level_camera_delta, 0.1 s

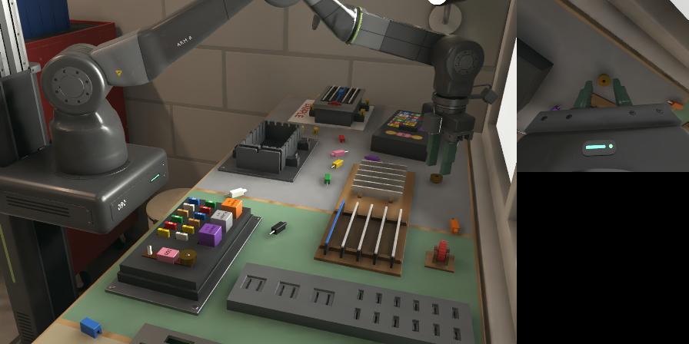R 381 426 930, 0 100 0, 30 0 -95, 37. Base. Camera 466, 0 43 90, 100 0 0

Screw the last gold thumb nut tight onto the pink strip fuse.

R500513498500501500500 B500500500
